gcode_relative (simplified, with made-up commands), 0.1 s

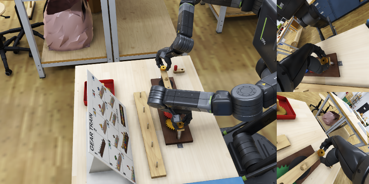R 480 -184 109, 0 -1 -100, 49 -87 1, 24, tips 7 27 123, 24 68 125, 5 64 125, -10 42 56, -22 42 51. L 481 187 108, 0 0 -100, 94 35 0, 27, tips 22 -26 124, 24 -68 125, 5 -67 125, -10 -43 56, -22 -42 51. Base. Camera 740 968 1084, -8 -71 -70, -99 13 -2

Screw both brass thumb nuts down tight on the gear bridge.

T1 G91 G1 X-3.8 Y-2.0 Z8.6 A-0.1 B0.0 C-0.9 S40.1
T1 M100 (thumb) 1.6 -0.1 0.2
T1 M100 (middle) 0.5 1.4 0.2
T1 M100 (ring) 0.0 -1.2 0.9
T1 M100 (little) 0.5 -0.6 1.8
T2 G91 G1 X-0.5 Y1.6 Z9.2 A0.0 B0.1 C1.7 S38.9
T2 M100 (thumb) -1.1 -0.3 0.0
T2 M100 (ring) 0.0 0.7 1.9
T2 M100 (little) 0.5 0.6 1.8
